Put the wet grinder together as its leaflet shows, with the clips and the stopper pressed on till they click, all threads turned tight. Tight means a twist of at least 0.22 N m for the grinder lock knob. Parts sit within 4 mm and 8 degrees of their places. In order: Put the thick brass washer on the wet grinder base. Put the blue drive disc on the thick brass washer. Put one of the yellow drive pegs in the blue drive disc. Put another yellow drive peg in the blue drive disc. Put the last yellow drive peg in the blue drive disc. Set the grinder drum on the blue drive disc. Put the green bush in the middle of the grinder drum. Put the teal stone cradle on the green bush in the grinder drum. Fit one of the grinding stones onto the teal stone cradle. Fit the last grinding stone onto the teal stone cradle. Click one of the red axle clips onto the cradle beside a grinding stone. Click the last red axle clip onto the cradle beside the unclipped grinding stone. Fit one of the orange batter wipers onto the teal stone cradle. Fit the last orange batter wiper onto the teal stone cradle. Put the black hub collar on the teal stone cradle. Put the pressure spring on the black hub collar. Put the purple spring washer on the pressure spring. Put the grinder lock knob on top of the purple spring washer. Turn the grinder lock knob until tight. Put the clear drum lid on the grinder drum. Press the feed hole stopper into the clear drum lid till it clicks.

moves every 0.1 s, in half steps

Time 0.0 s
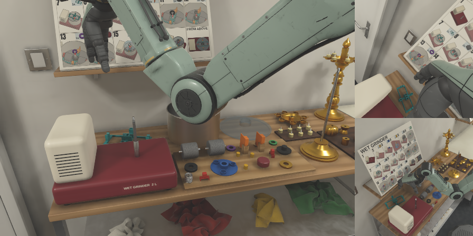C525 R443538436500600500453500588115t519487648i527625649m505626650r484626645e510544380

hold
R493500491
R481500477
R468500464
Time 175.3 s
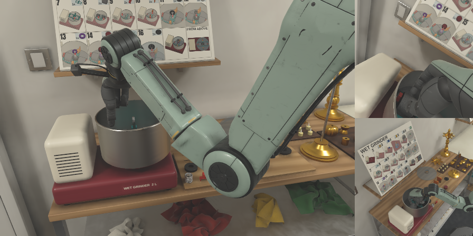C525 R451576426487599502476495597010t520536649i521577650m508553583r486549576e524568353

R583464454515470486500m500498505r500499505
R587472468514470485500
R589482483512468484500m500500503
R592490494510468483500m499501502
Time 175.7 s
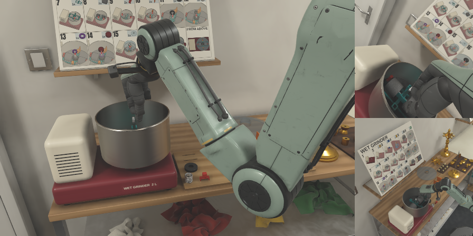C525 R471570421497599512453488587009t520535649i521577650m508551588r487548579e537573346

R592496502510468483500
R592498506512468484500
R594500510514468485500
R593504512514468485500
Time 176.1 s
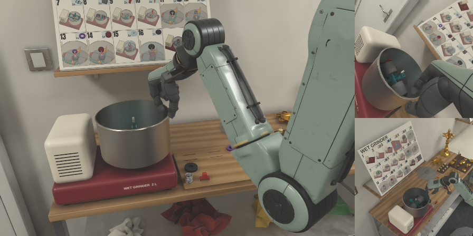C525 R492570423504598522431487571010t520535649i521577650m508552589r487548580e547575339

R591508512514468485500
R585514514514470485500
R577524511514470485500
R569534509515468486500
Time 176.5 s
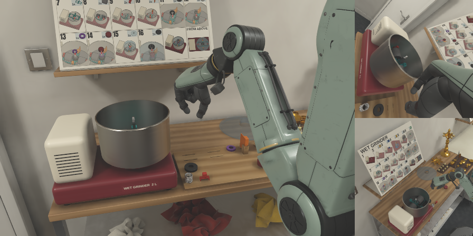C525 R510574426507594534415488551010t520535649i521577650m507552589r487548580e553575331

R560546505516468489500
R547556503516468489500
R536568498516468489500
R526580495515468490500
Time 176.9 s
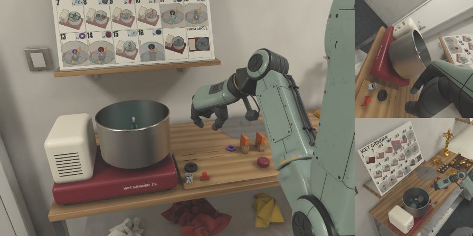C525 R520587426504588547404490526010t520535649i521577650m507552589r486548580e554575320

R514592492515468490500
R503600490515468490500
R494602487514470492500
R488598486512474496500
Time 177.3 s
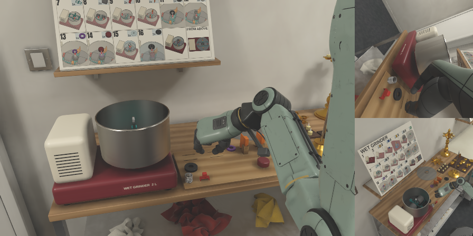C525 R520609425496583556400494502010t520535649i521577650m507552589r486548580e553573312

R487578487509480496500
R489556491507484497500
R493530496
hold
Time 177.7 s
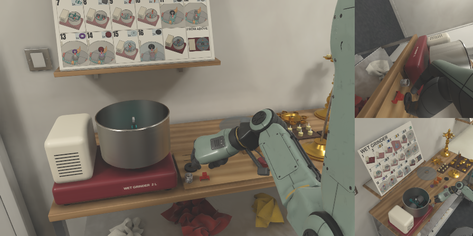C525 R518619423492580559400496493010t520535649i521577650m507552589r486548580e553573310

R498500499500500500500
hold
R500502500
R500516500500498500500
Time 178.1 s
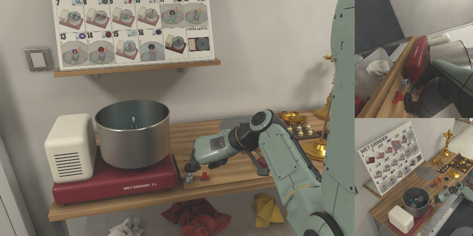C525 R518620423492580559400496492010t520535649i521577650m507552589r486548580e553573310

R500530500500496500500
R500532500
R501526498
R501516498
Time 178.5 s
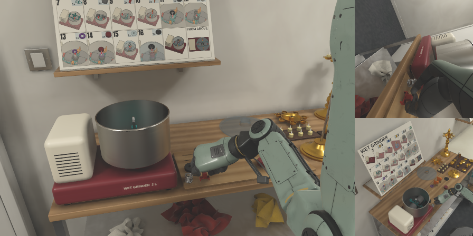C525 R518626423491580559401496491010t520535649i521577650m507552589r486548580e553573311

hold
hold
Rt500503500i500497500
Rt500506500i500494500
Rt500506500i501494500
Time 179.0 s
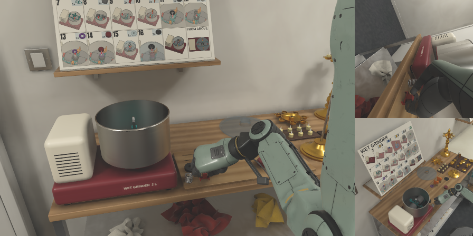C525 R518627423491580559401496491006t520538649i521574651m507552589r486548580e553573310

Rt500506500i501493500
Rt500503500i501493500
Rt500507497i501492497m500500499r500500499
Rt501514495i502486494m501500497r500500497
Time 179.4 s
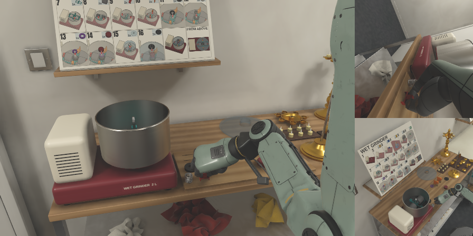C525 R518626423491580559401496491001t520540649i522569651m507552589r487548579e553573310

Rt502521492i503482492m501500496r500500496
R500496500m500500496r500500496
R500478500i503482493m500500496r500500497
R499458502500502500500t503519494m500500496r500500497
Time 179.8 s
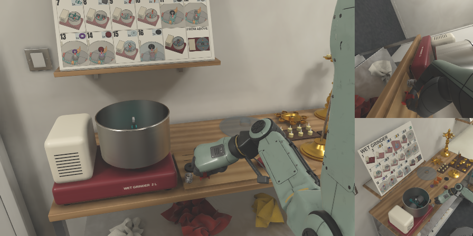C525 R518624423491580559401496491000t519542648i522569650m508552584r487548575e553573310

R495436509500512500500m500500496r500501497
R489420514499522502500
R487412518501528503500m500500496r500501497
R485408521501532503500
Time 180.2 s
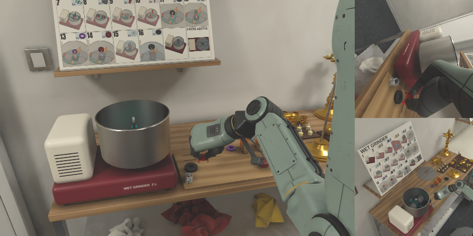C525 R516608426499580559400495506000t519542648i522569650m508552580r486549571e555573309

R482408522501536503500m500500497r500501497
R481410524502536504500m500501498
R478416522502536504500
R473424519502536504500m500501499r500502499
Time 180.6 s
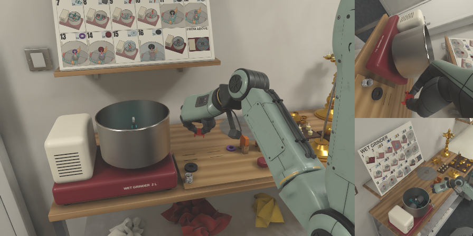C525 R513588431514580558406493533000t519542648i522569650m508553577r486550568e558574315

R466432517502536504500
R461440514502536504500
R458448512505534503500
R453454512507534504500
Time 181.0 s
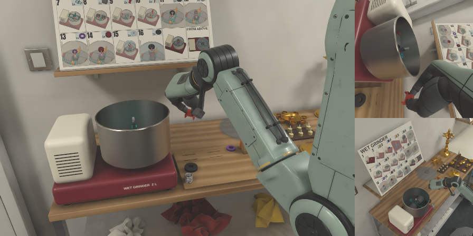C525 R505574434527579554418489557000t519542648i522569650m508554576r486552568e555575327

R447460510507536504500
R444466508505536503500
R445474507505536503500
R445482507508534502500
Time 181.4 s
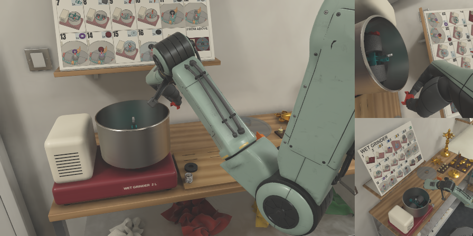C525 R493566435539578548437484576000t519542648i522569650m508554576r486552568e544574339

R449494507506534501500
R458506508505536503500
R467524508505534503500
R476540509505534503500
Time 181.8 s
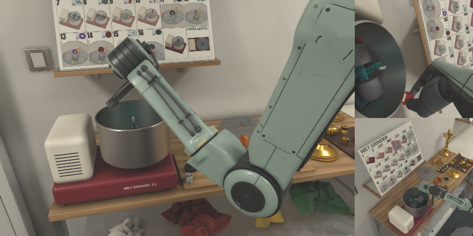C525 R484568437550577540460479589000t519542648i522569650m508554576r486552568e531572346

R489560510504534505500
R500574512503532507500
R507568509501524505500
R508550507500514504500
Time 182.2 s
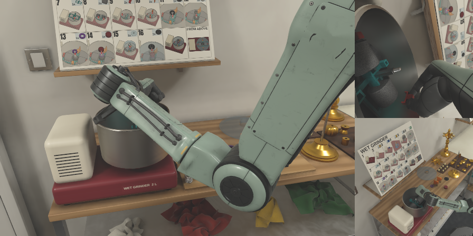C525 R483582438555578529484476596000t519542648i522569650m508554576r486552568e528571347

R505526503501506503500
R503508499
hold
hold
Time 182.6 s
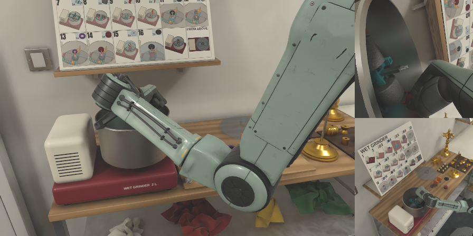C525 R484586439555578528487475596000t519542648i522569650m508554576r486552568e528571347

R499508502499498506500
R500516504499496509500t504519494
R501516503500496507500
R502512501
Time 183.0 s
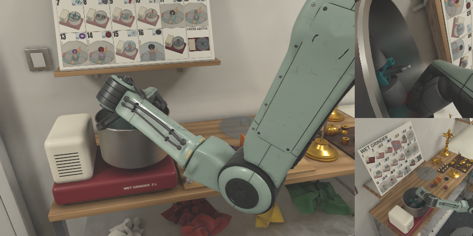C525 R484589439551581529486475596000t520542649i522569650m508554576r486552568e530571346

hold
hold
R498500503
R498502508498500499500
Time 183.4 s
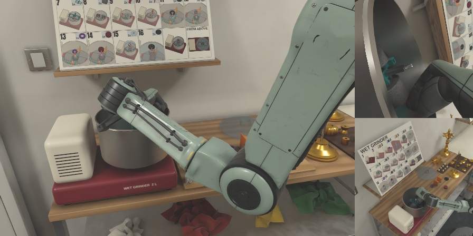C525 R484589439551581529486475596000t520542649i522569650m508554576r486552568e531571346

R497504510489500498500
R497506510480500495500
R498506508475500495500
R499506506477500496500
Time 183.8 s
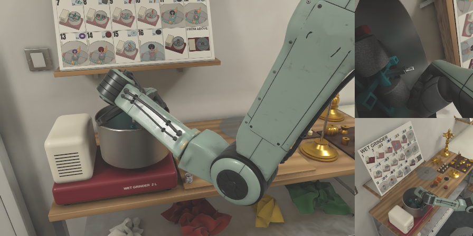C525 R484590441553583518485488598000t519542649i522569650m508554576r486552568e526569351

R499504502485500498500
hold
hold
R500508500
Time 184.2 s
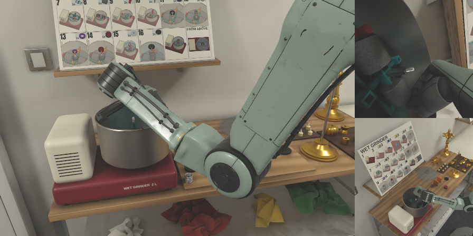C525 R483591441554583513485495599000t519542649i522569650m508554576r486552568e525569353

R500516500
R500522500
R500526500
R500528500t507519494
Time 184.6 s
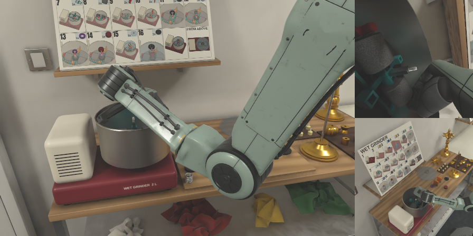C525 R484592441554583513485494599000t517543648i521569650m508554576r486552568e525569353

R499532502t504518494i503481493
R499532502
R499530502497500498500
R501530503
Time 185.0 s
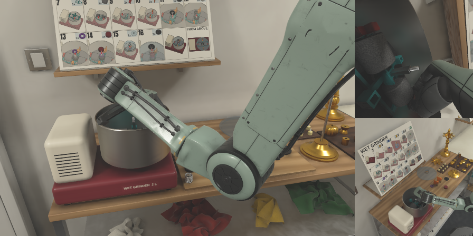C525 R483593441554583514486493599000t516543648i521570650m508554576r486552568e525569353

hold
hold
hold
R501512503
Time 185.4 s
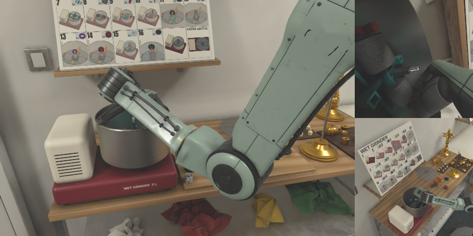C525 R483593441554583514486493599000t516543648i521570650m508554576r486552568e525569353

R501496503t504514496i503485495
R501496503t501505499i501495499
R500498500t499500500i500500499
Rt499499500i499500500
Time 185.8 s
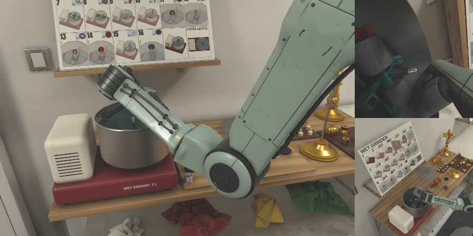C525 R483592441554583513485495599002t516542648i521571650m508554576r486552568e525569353

Ri500501500
R502502501t500499500i500501500
Rt500497500i500503500
Rt500496499i499504499
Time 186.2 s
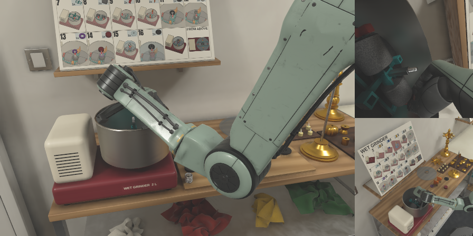C525 R483592441554583513485495599005t516539648i521572650m508554576r486552568e525569353

Ri499505500
Rt500499500
R500496500
R499476502i500499500
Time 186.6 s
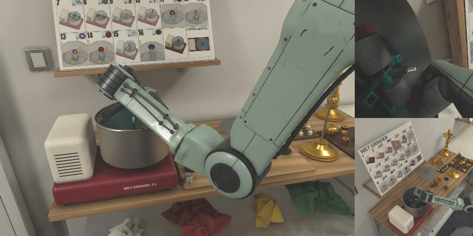C525 R484591441554583512485495599009t516537648i521576650m508554576r486552568e525569353

R499450502t501500500i500499500m500500502r500499503
R498430503501508505500t502500500m500497505r500499506
R500422507502516508500t503497500i500502500m500499508r500499506
R507430511501520510500t502496501i500503500m500500505r500499506
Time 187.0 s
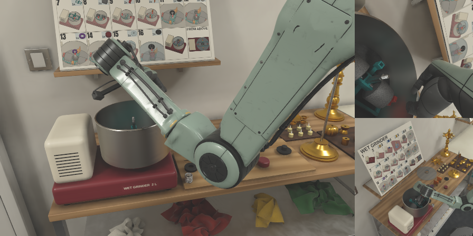C525 R484576442551585510493493600009t518536648i521577650m508552582r487551574e520566357

R518446513503524511500m500500503r500498505
R543472518503530511500m500500503r500498505
R566494523503534511500
R582512526504534509500t501500500m500500503
